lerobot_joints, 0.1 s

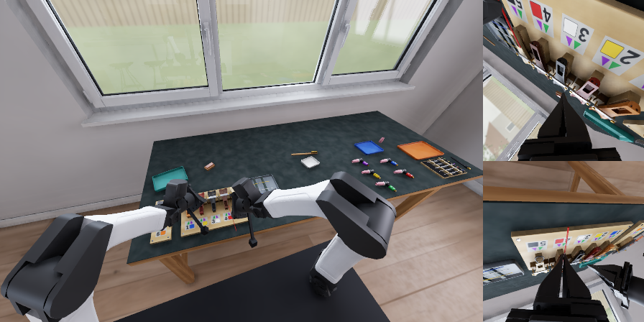R joints 30 4 137 -2 91 33, 369 -95 63, 57 32 -75, -6 93 35, 1. L joints 31 25 118 -15 89 52, 470 5 73, 67 -43 -61, -9 77 -63, 0. Camera 32 -25 710, 69 -22 -69, -30 -95 0
{"right_j1.pos": 30.1, "right_j2.pos": 3.6, "right_j3.pos": 137.4, "right_j4.pos": -2.1, "right_j5.pos": 90.7, "right_j6.pos": 33.1, "right_grip.pos": 2, "left_j1.pos": 31.4, "left_j2.pos": 24.5, "left_j3.pos": 117.8, "left_j4.pos": -14.7, "left_j5.pos": 89.0, "left_j6.pos": 52.4, "left_grip.pos": 0}

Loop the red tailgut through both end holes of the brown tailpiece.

{"right_j1.pos": 33.0, "right_j2.pos": 4.8, "right_j3.pos": 138.2, "right_j4.pos": -3.4, "right_j5.pos": 93.4, "right_j6.pos": 42.0, "right_grip.pos": 1, "left_j1.pos": 31.4, "left_j2.pos": 24.5, "left_j3.pos": 117.8, "left_j4.pos": -14.7, "left_j5.pos": 89.0, "left_j6.pos": 52.4, "left_grip.pos": 0}
